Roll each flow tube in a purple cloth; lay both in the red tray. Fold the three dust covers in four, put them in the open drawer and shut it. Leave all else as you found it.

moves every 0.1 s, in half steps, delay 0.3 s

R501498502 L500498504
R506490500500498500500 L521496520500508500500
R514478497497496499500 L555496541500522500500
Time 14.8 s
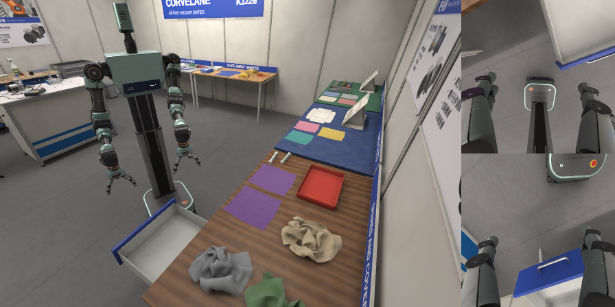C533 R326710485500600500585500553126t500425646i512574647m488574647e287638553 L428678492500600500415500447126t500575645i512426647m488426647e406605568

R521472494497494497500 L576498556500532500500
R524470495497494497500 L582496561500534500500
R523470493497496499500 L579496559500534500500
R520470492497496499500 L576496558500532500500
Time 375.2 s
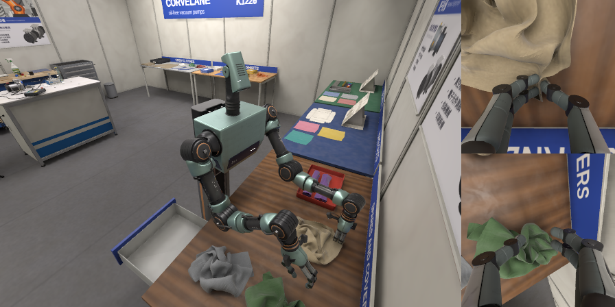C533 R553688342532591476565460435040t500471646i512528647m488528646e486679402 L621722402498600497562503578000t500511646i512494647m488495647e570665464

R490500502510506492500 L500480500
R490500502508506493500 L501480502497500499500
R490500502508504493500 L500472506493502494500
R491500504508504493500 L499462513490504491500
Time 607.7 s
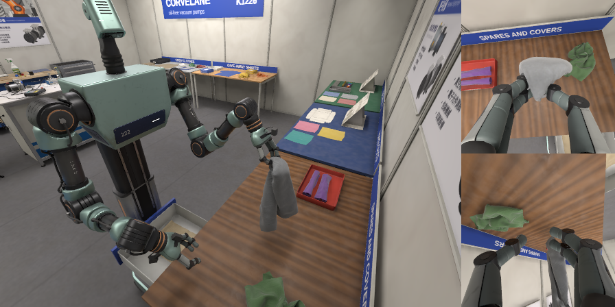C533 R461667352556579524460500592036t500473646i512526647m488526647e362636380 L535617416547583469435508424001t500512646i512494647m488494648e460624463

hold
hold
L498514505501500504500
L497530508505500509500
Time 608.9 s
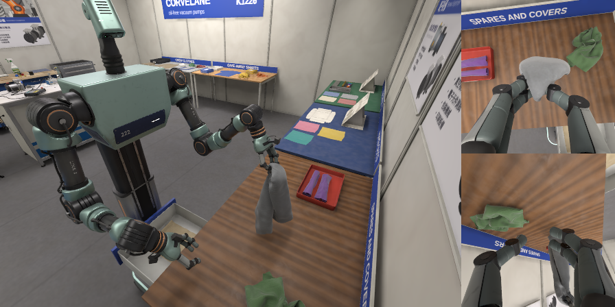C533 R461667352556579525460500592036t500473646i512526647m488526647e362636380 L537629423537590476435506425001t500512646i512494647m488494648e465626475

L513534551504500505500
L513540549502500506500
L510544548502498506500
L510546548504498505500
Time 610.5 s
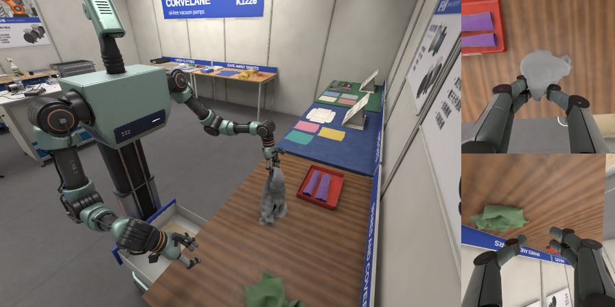C533 R461666352556579524460500592036t500473646i512526647m488526647e362636380 L549666465522597486436503424001t500512646i512494647m488494648e470622515

L512546547503498503500
L510544548504500505500
L509542546502500506500
L512546547502498506500
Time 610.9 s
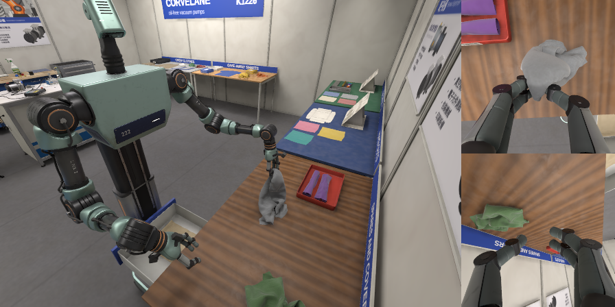C533 R461666352556579524460500592036t500473646i512526647m488526647e362636380 L552676475518598488437503423001t500512646i512494647m488494648e470620518

L511544545503498503500
L508540542503500503500
L505524528
L501504508
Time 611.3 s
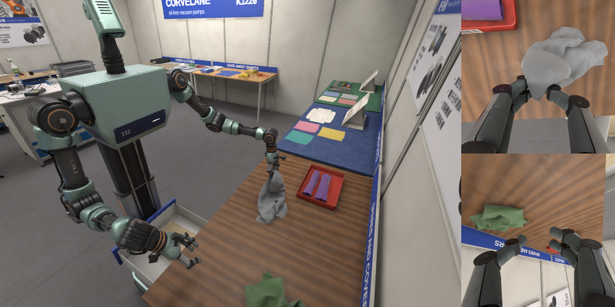C533 R461666352556579524460500592036t500473646i512526647m488526647e362636380 L554687486514599491437501422001t500512646i512494647m488494648e472619518

hold
hold
hold
hold
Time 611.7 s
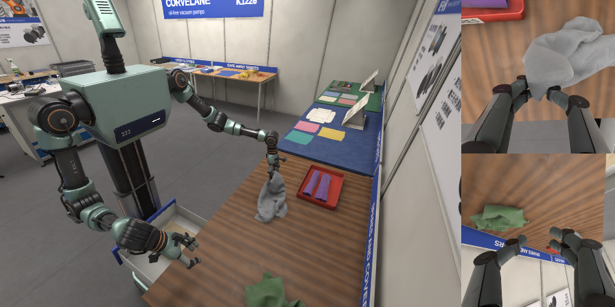C533 R461666352556579524460500592036t500473646i512526647m488526647e362636380 L556693492512599492437501422001t500512646i512494647m488494648e474618517

L497498497
hold
hold
hold
hold
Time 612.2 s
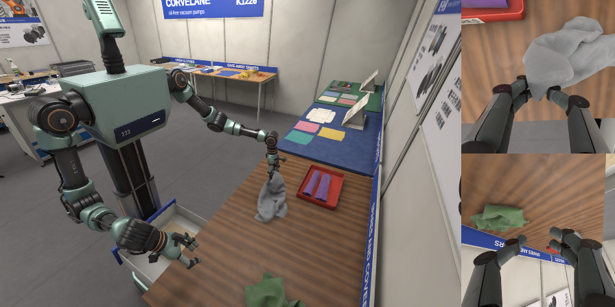C533 R461666352556579524460500592036t500473646i512526647m488526647e362636380 L556693491512599492437501422001t500512646i512494647m488494648e474618517

R498506501504512509500t500493500i500507500m500507500
R498516501505522517500
R501518502506526521500
R501518502506528521500
R500518500506528521500
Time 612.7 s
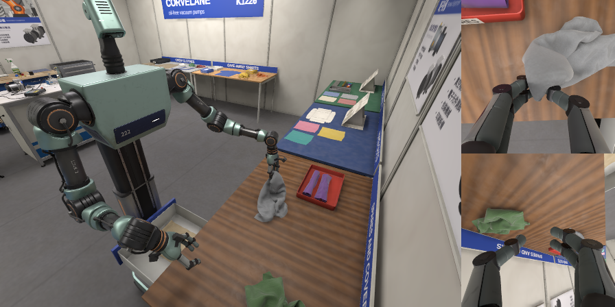C533 R461668352554581523466497594042t500470646i512529647m488529647e363636381 L556693491512599492437502422001t500512646i512494647m488494648e474618517

R498518501506526521500
R500518500506526521500
R500518500506528521500
R500518500506526521500
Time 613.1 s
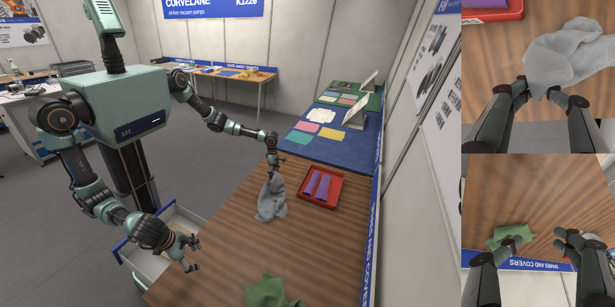C533 R461672353544588516487488598049t500466646i512533647m488533647e369636386 L556693491512599492437501422001t500512646i512494647m488494648e474618517

R500518500506526521500
R500520500506526521500
R500520500506528521500
R500518500506528521500
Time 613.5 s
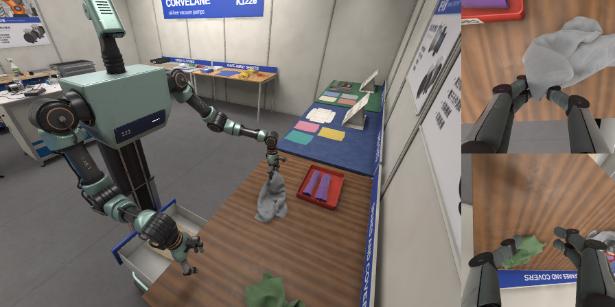C533 R462677353532594513509483598050t500466646i512533647m488533647e377635389 L556693491512599492437501422001t500512646i512494647m488494648e474618517

R500518500505526519500
R500518500507526519500
R499518498507526519500
R497510499503516514500
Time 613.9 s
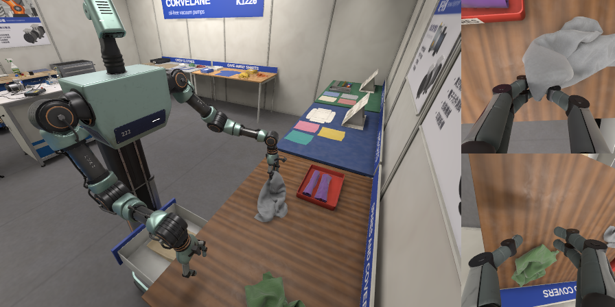C533 R462682353519597513533482593050t500466646i512533647m488533647e384634389 L556693491512599492437501422001t500512646i512494647m488494648e474618517

hold
hold
hold
hold
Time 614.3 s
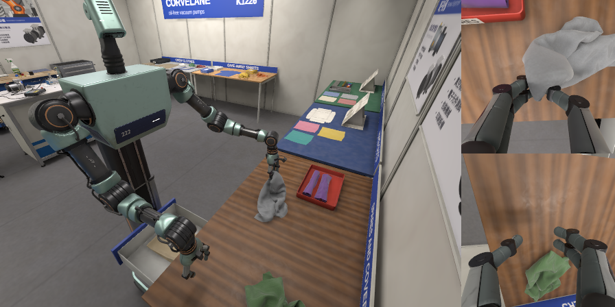C533 R462685353509599514548483586050t500466646i512533647m488533647e389632387 L556693491512599492437501422001t500512646i512494647m488494648e474618517

R497500499
L497496499
hold
hold
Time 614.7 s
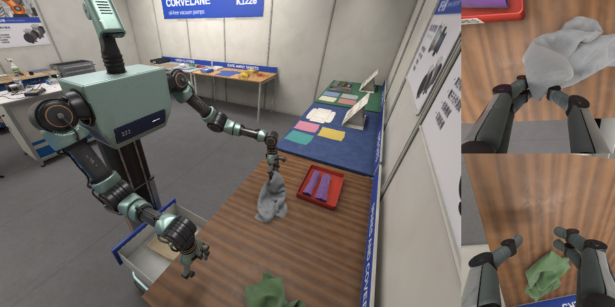C533 R462685353509599514548483586050t500466646i512533647m488533647e389632387 L556693491512599492437501422001t500512646i512494647m488494648e474618517

R497498499
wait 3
L495498498 B500501500
L494496496 B500502500
L493496494 B500503500
L493498494 B500504500
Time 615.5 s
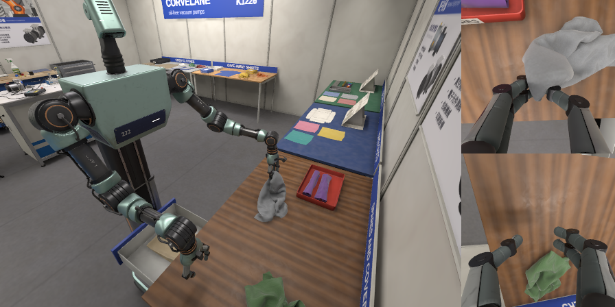C533 R462685353509599514548483586050t500466646i512533647m488533647e389632387 L556693491512599492437501422001t500512646i512494647m488494648e474618517

L493498492 B500505500
L492498490 B500506500
L489498489 B500506500
L489496489 B500507500
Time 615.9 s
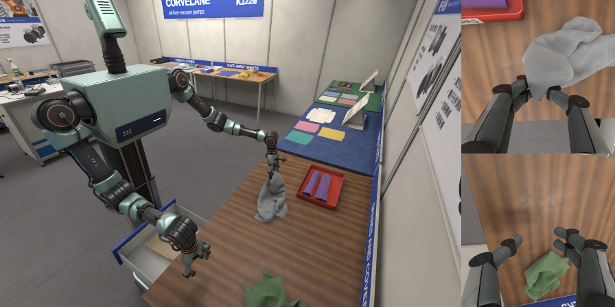C533 R463685354509599514548483586050t500466646i512533647m488533647e390632388 L556693491512599492437502422001t500512646i512494647m488494648e474619518

L489496487 B500508500
L488498485 B500509500
L486498486 B500509500
L485498484 B500510500
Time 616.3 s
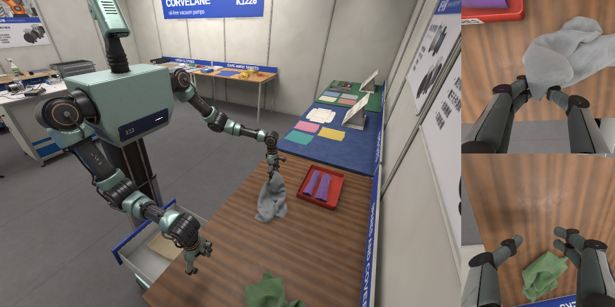C533 R464685356509599514548483586050t500466646i512533647m488533647e391632390 L556693491512599492437502422001t500512646i512494647m488494648e474619520

L485496482 B500511500
L486496480 B500511500
L484498481 B500511500
L483498479 B500512500
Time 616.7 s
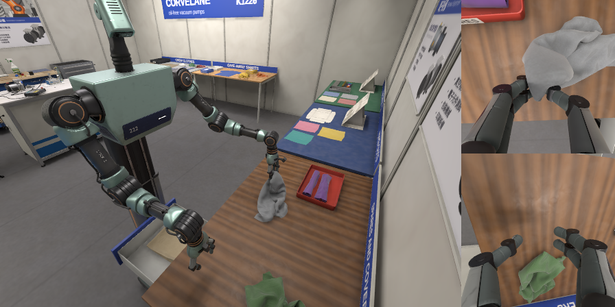C533 R467685360509599514548483586050t500466646i512533647m488533647e394632394 L556693491512599492437502422001t500512646i512494647m488494648e475621523

L483498479 B500513500
L482498477 B500514500
L481498478 B500515500
L482496477 B500515500
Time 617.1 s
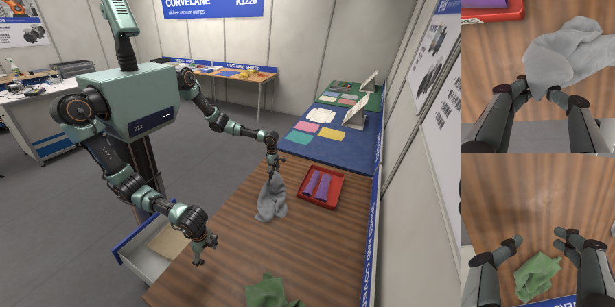C533 R470685364509599514548483586050t500466646i512533647m488533647e396632398 L556693491512599492437502422001t500512646i512494647m488494648e475623526

L482498475 B500515500
L479498474 B500515500
L479498474 B501515500
L478496472 B501516500
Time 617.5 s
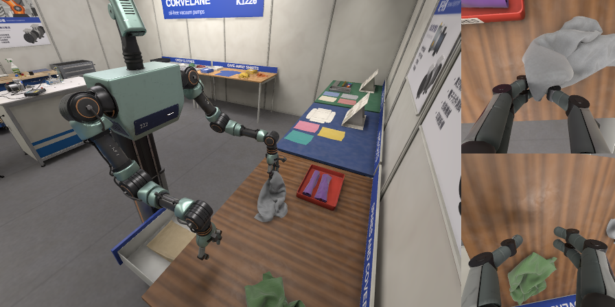C533 R473685369509599514548483586050t500466646i512533647m488533647e400632403 L556693491512599492437501422001t500512646i512494647m488494648e477625529

L478496472 B500517500
L479498474 B500516500
L479498474 B500517500
R496498500 L478498472 B500517500
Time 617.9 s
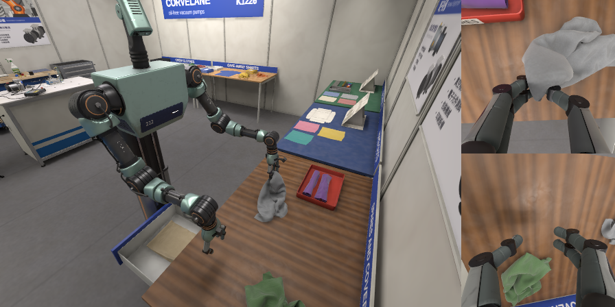C533 R477685375509599514548483586050t500466646i512533647m488533647e404632409 L556693491512599492437502422001t500512646i512494647m488494648e478627532

L478498472 B500517499
L478498470 B500517499
L480496471500498500500 B500517500
L478496472 B500517500
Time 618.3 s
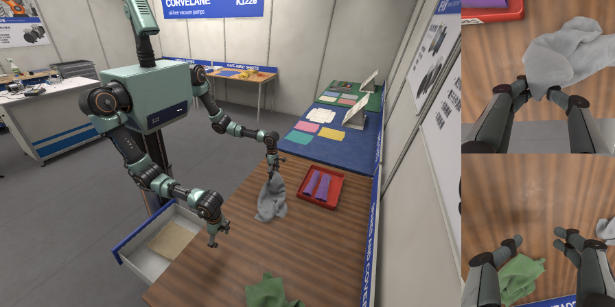C533 R481685381509599514548483586050t500466646i512533647m488533647e408632415 L556693491512599492437502422001t500512646i512494647m488494648e479629534

L476498473 B500518500
L478498472 B500518500
L478498472 B500517500
L479498474 B500516500
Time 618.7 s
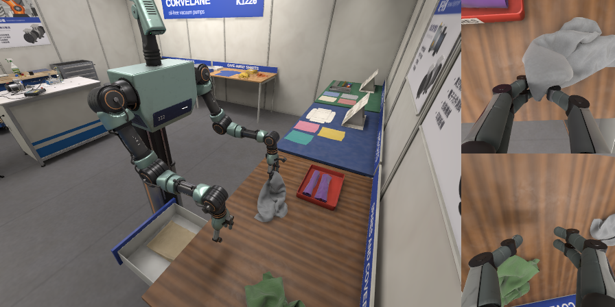C533 R485685387509599514548483586050t500466646i512533647m488533647e412632421 L556693491512599492438502422001t500512646i512494647m488494648e480631536

L479498474 B500516500
L479498474 B500516500
L479498474 B500516500
L479498474 B500516500
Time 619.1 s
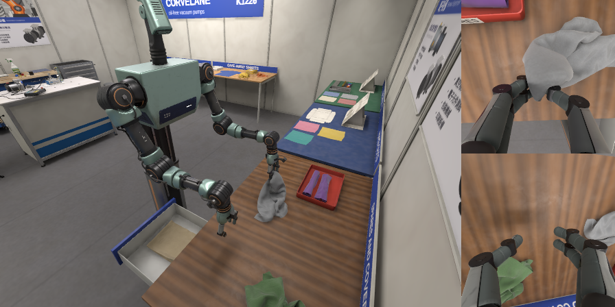C533 R490685393509599514548483586050t500466646i512533647m488533647e416632428 L556693491512599492438502422001t500512646i512494647m488494648e481633538

L482498477 B500515500
L482498475 B500515500
L482498477 B500514500
L483498479 B500514500
